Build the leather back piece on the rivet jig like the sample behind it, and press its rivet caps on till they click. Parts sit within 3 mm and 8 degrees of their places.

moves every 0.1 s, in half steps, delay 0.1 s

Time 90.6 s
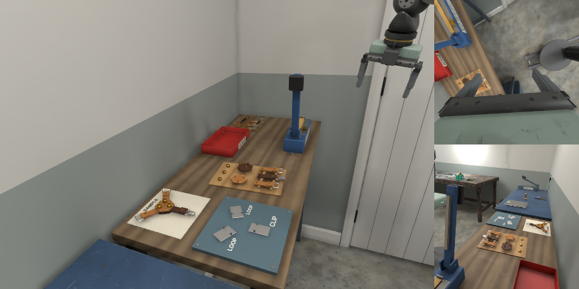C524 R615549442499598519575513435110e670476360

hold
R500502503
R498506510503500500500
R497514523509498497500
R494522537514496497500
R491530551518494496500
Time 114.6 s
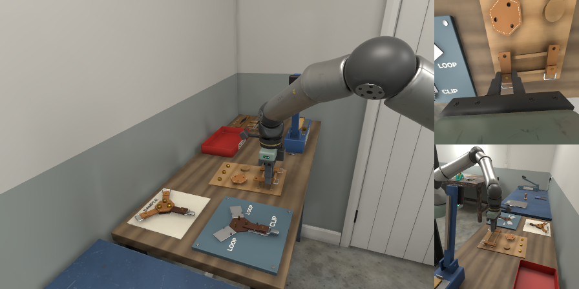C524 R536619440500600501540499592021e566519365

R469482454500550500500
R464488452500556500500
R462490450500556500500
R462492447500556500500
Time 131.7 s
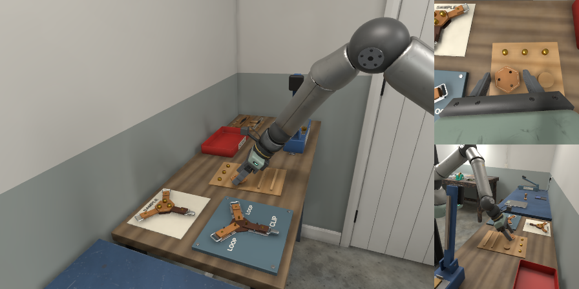C524 R511623452440579516525500597070e576512387

R500500500500500500460
R500500500500500500460
R500500500500500500460
R500500500500500500490
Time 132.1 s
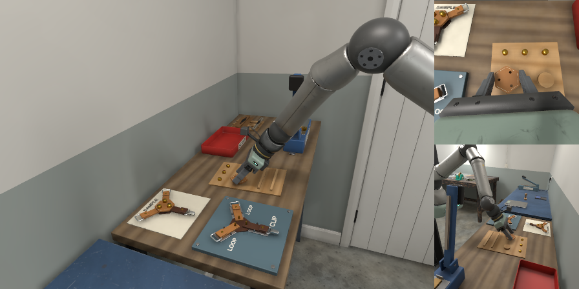C524 R511623452440579516525500597053e575512387

R500500500500500500490
R500500500500500500490
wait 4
R500486500
R500472497
R500466483500506500500
R499470465500512500500
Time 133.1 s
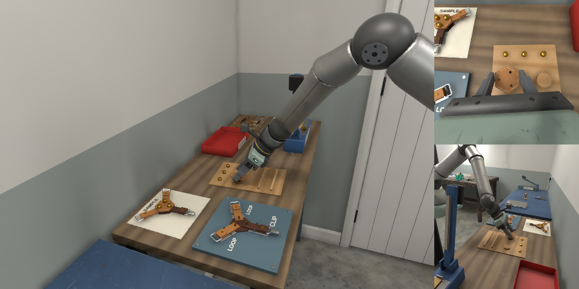C524 R511619452440579516526500597053e577510386

R495474441500520500500
R495480424500526500500
R495486415500530500500
R497492414500530500500
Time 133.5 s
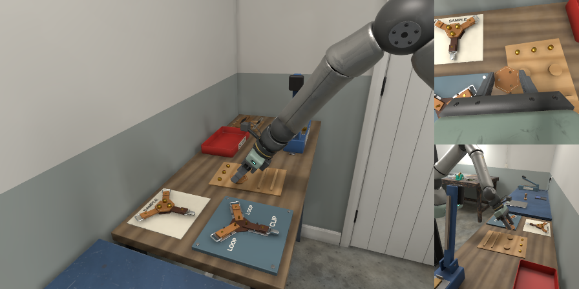C524 R510613438443578526541500591053e580503375

R497496414501530499500
R495498412501530499500
R495500412500530500500
R497504411500532500500
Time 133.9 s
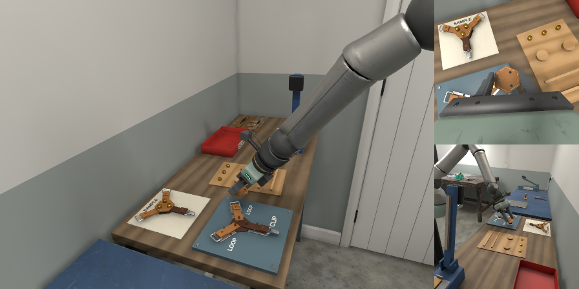C524 R509612419451578538561500579053e581499356

R495508415501530499500
R497510422501526499500
R498514441500522500500
R499518456500516500500
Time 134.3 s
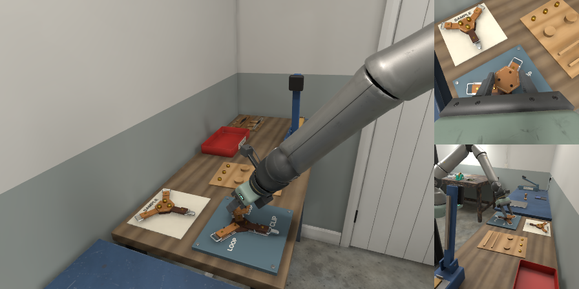C524 R508614401460578548577500564053e581502337

R499520479
R499514493
R499508501
hold
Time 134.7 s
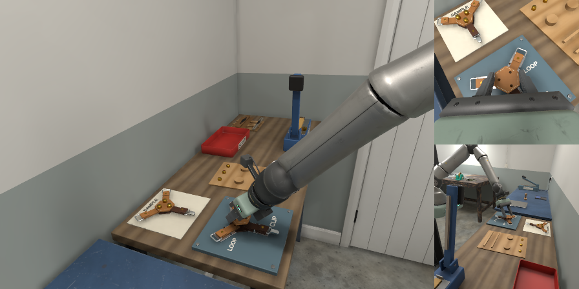C524 R508618397463578550580499560053e580506331

R500500500
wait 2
R500502500497500500500
R501504499
R501508499
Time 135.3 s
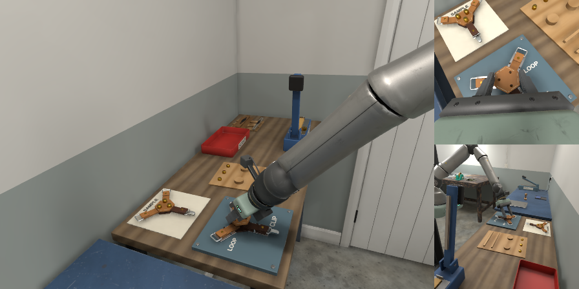C524 R508618397463579549580500560053e580506331

R500512497
R500512500
R500510500
R500508500
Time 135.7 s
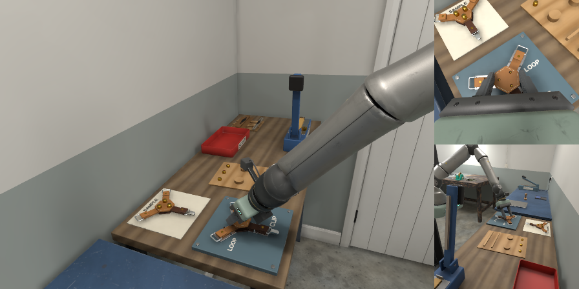C524 R508620397463579549580500560053e578507331

R500506500
hold
hold
R500500500500500500510
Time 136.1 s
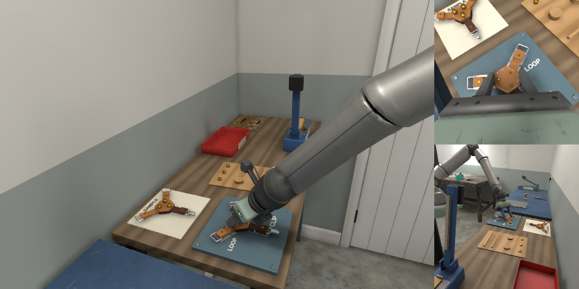C524 R508621397463579549580500560053e578508330

R500500500500500500508
hold
hold
hold
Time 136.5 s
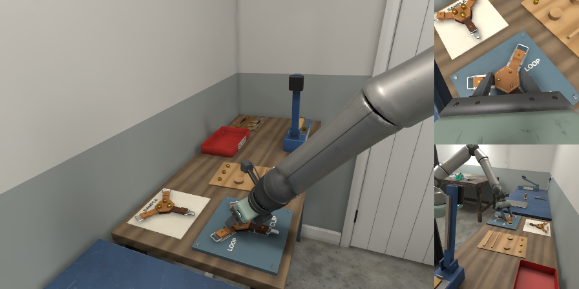C524 R508621397463579549580500560061e578508330

hold
R500488500
R500476503
R497476520500496500500
R491482537500492500470
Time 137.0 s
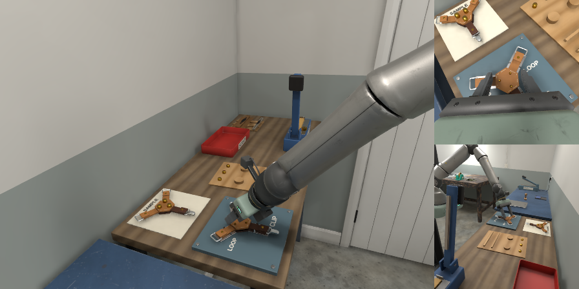C524 R508618397463579549580500561061e579506331

R484486561500488500500
R481490580501484501500
R479492593501482501500
R478494595501480501500
